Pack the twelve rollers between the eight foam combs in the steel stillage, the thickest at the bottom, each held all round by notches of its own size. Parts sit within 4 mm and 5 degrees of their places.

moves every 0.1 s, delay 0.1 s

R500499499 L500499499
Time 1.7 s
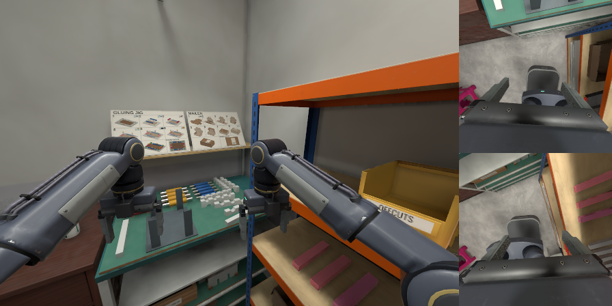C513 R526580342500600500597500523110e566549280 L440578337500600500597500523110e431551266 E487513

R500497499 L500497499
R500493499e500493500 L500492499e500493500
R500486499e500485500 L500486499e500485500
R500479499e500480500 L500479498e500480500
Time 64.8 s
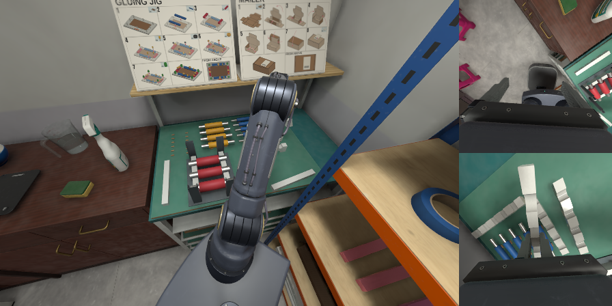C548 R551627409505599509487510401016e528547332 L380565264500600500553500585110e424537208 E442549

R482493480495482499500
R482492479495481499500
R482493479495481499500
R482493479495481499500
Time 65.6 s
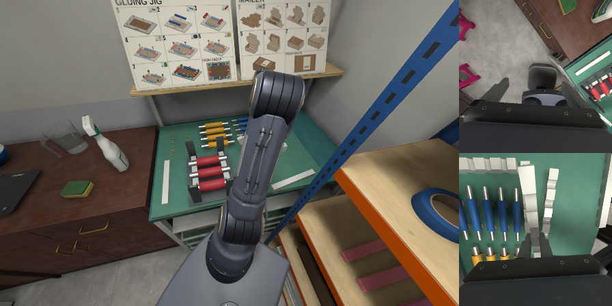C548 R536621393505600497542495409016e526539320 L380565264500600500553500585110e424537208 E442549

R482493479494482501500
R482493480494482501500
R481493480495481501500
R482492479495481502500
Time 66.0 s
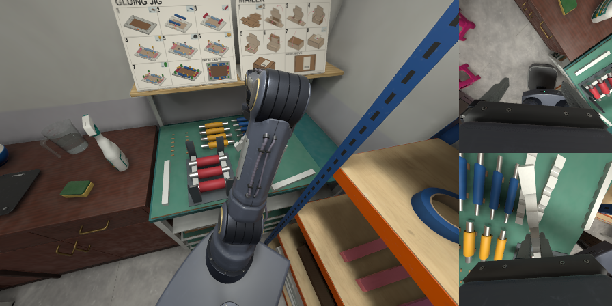C548 R527618383506599490568488427016e525537315 L380565264500600500553500585110e424537208 E442549

R482493479494482502500
R482493479494482502500
R482493480495482503500
R482493479495481503500
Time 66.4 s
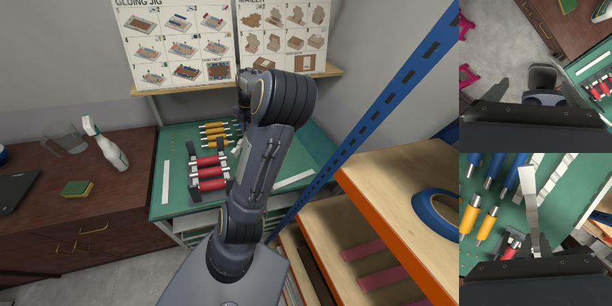C548 R520616376506598484583486447016e526536311 L380565264500600500553500585110e424537208 E442549

R482493479494481503500
R482493480494482504500
R482493480494482504500
R481493479494482504500
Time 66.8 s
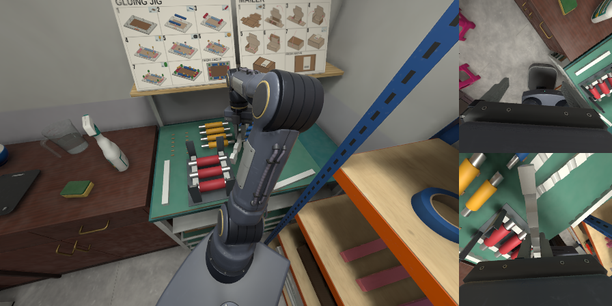C548 R511613367507597476596487476016e526535308 L380565264500600500553500585110e424537208 E442549

R482494479495482505500
R482494480495482505500
R482494480494483505500
R482495480494483505500
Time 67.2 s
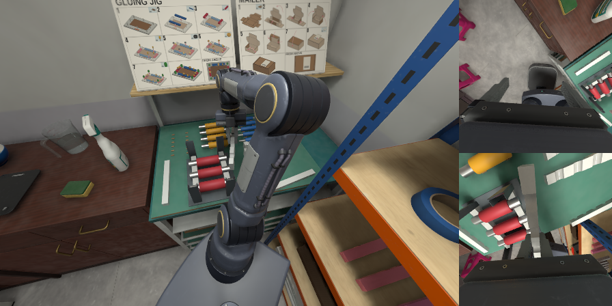C548 R504611359507596471600493500016e527534306 L380565264500600500553500585110e424537208 E442549

R484497481495484505500
R486498483495486505500
R491502489497491503500
R496505494499496501500
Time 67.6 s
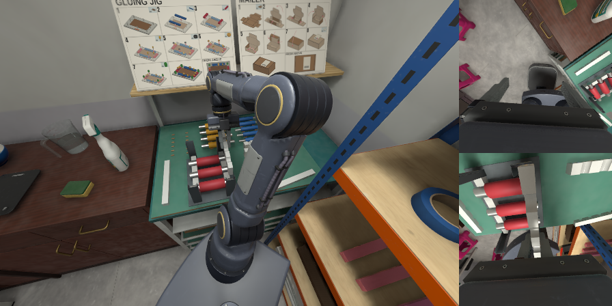C548 R498611353508594467598499521016e527534305 L380565264500600500553500585110e424537208 E442549

R499504497499498501500
hold
hold
hold
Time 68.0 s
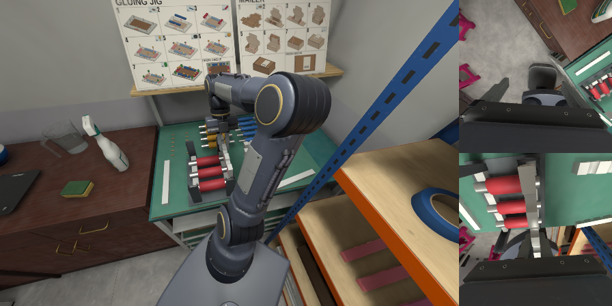C548 R497612352507594466598500522016e527535305 L380565264500600500553500585110e424537208 E442549

hold
R501506500501501500500
R501513500
R501518500
R500520499
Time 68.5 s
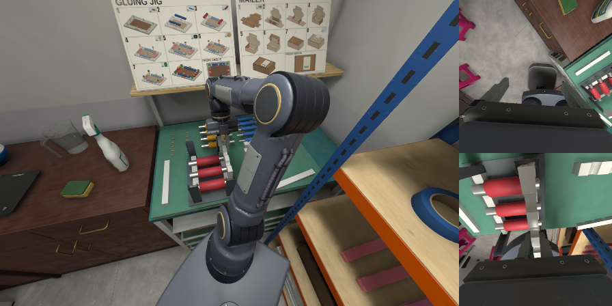C548 R498618353507594466598500521016e527535307 L380565264500600500553500585110e424537208 E442549

R500529499
R501536499
R501541499
R500538499
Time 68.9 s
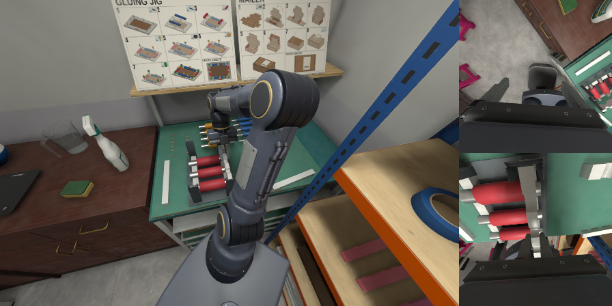C548 R498631353507594466598500521016e525536313 L380565264500600500553500585110e424537208 E442549

R500528499
R501519499501500500519
R501509499
hold
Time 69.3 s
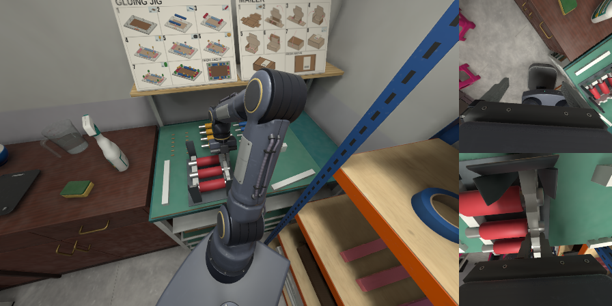C548 R498641353507594467598500521016e524538318 L380565264500600500553500585110e424537208 E442549

hold
hold
hold
hold
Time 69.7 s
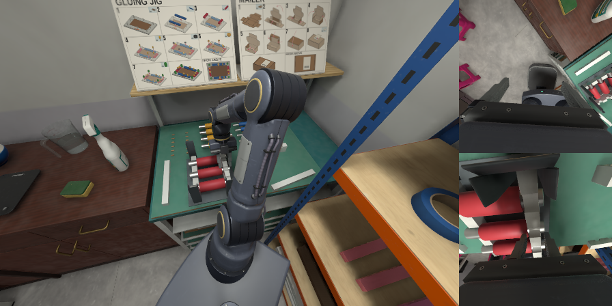C548 R498641353507594467598500521035e524538318 L380565264500600500553500585110e424537208 E442549

hold
R500491499
R501484499
R502483500
R504486501501502499500
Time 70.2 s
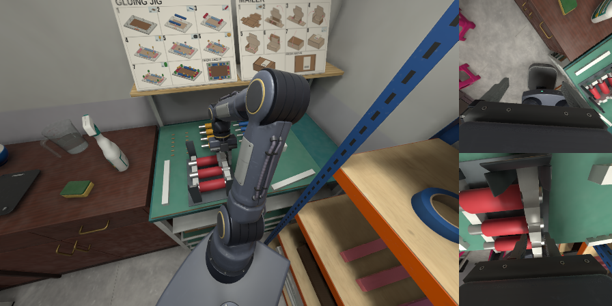C548 R498636353507594467598500521035e524537315 L380565264500600500553500585110e424537208 E442549

R508490504502507498500
R513494507503511497503
R517497510504513497500
R519499511505515496500
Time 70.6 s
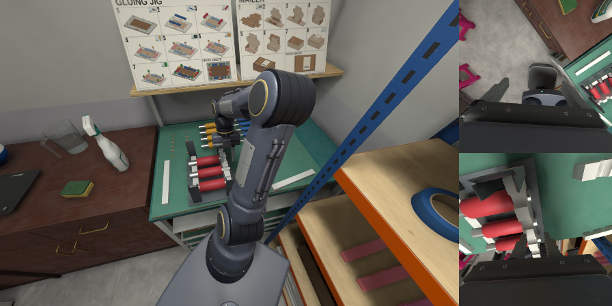C548 R503633356506595470600496507035e525536312 L380565264500600500553500585110e424537208 E442549

R520500512505516496500
R520501512505516496500
R520503512505517497500
R521504512505518497500
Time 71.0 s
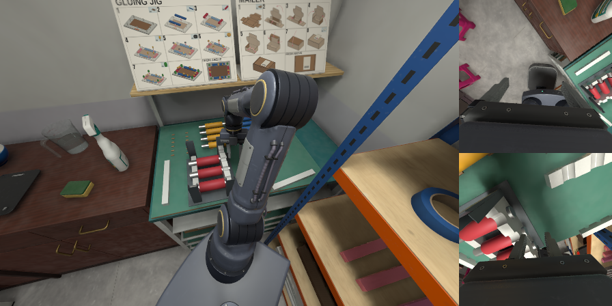C548 R511634362505597475598491483038e526536311 L380565264500600500553500585110e424537208 E442549

R522504512505518497500
R521504513505518496500
R520504512504517497500
R521504512504517497500
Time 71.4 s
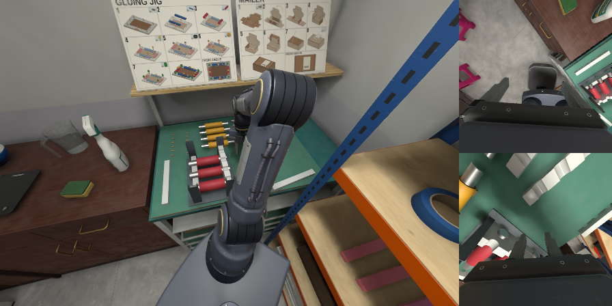C548 R520636367504598480589488457038e525536313 L380565264500600500553500585110e424537208 E442549

R522504513505518497500
R521504513505518498500
R520504512505518498500
R521505512505518498500
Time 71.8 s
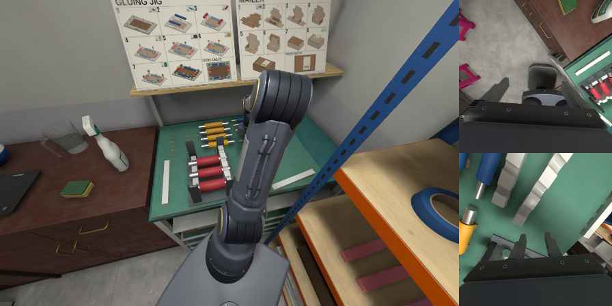C548 R529638373502599486574489434038e525537315 L380565264500600500553500585110e424537208 E442549

R521505512504518499500e504504507
R521504512504518499500
R522504513505518499500
R521505513505517499500
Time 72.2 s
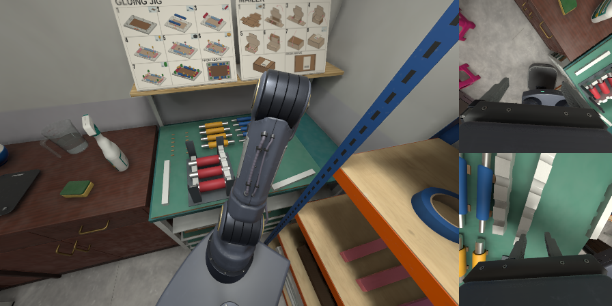C548 R538640379501600492554493416038e527539319 L380564264500600500553500585110e424537208 E442549

R520506512504517500500
R519505510503516500500
R514503507503512500500
R509502505502508500500
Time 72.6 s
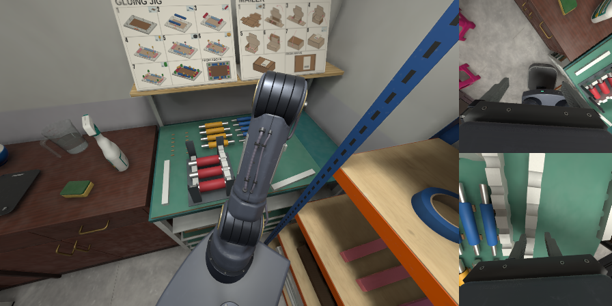C548 R545643384500600497533497406038e527541322 L380565264500600500553500585110e424537208 E442549

R504501502501504500500
hold
hold
hold
R503500500501502500500
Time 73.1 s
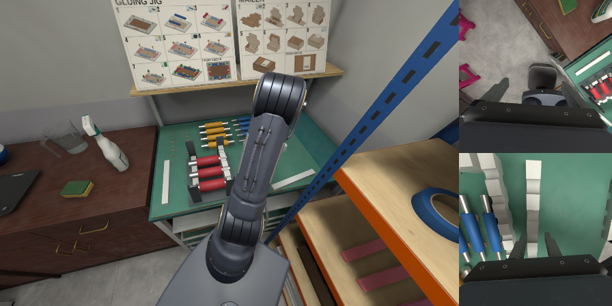C548 R546643385500600497530498405038e528541323 L380565264500600500553500585110e424538208 E442549

R506501502502504499500
R509504503502507500500
R510506503502508500500
R508508503501506500500
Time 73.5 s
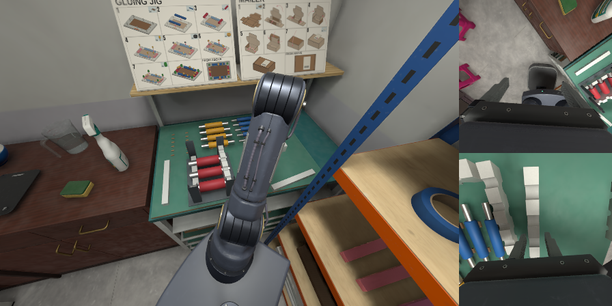C548 R550645387500600500520500402038e528542325 L380565264500600500553500585110e424538208 E442549

R504510501501503500500
R501511499
R500510499
R500506499
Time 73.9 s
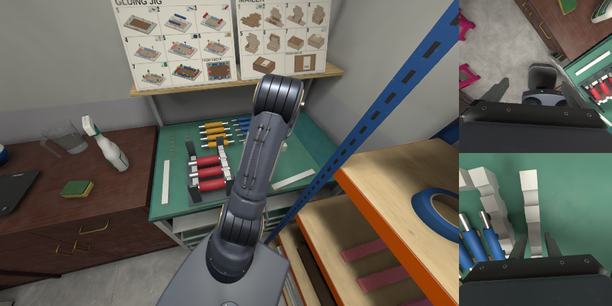C548 R550650387500600500518500402038e529544328 L380565264500600500553500585110e424538208 E442549

hold
hold
R500499498500500500476
hold
hold
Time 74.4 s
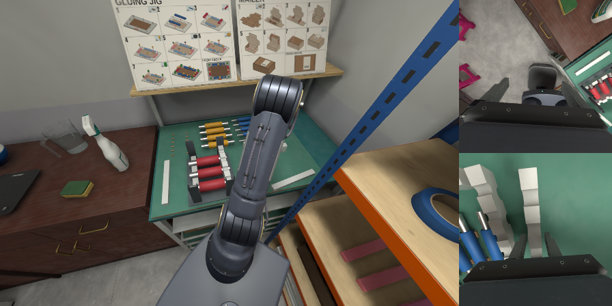C548 R550651387500600500518500402031e529544328 L380565264500600500553500585110e424538208 E442549

hold
hold
hold
R501497499
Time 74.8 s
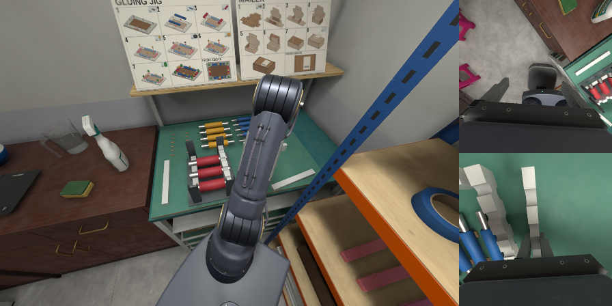C548 R550651387500600500518500402016e529544328 L380565264500600500553500585110e424538208 E442549

R501489499
R500479499
R496468497500498500500
R490460494501495500500
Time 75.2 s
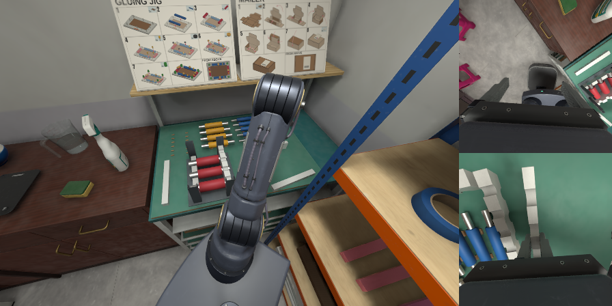C548 R549643387500600500519500402016e528542324 L380565264500600500553500585110e424537208 E442549

R479460488501489500500
R470466484501484500500
R465473482500481500500
R464479481500480500500
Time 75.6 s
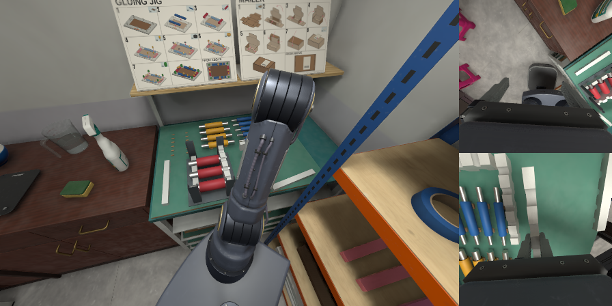C548 R538628381500600502540501408016e526536310 L380565264500600500553500585110e424538208 E442549

R465485482501481500500
R464487482501481499500
R464487481501481499500
R464487481501481500500
